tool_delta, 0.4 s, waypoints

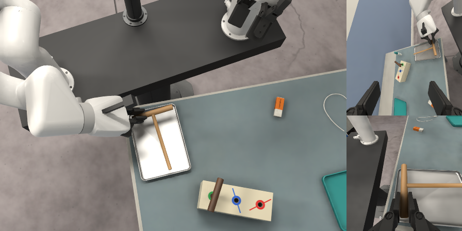R -104 831 259, 72 65 24, 30 2 -95, 15. L 137 517 339, -42 63 -66, -18 65 73, 89. Camera 1698, 0 95 30, 100 0 0

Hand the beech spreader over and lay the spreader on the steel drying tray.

R486501511500500500488 L500500500500500499500
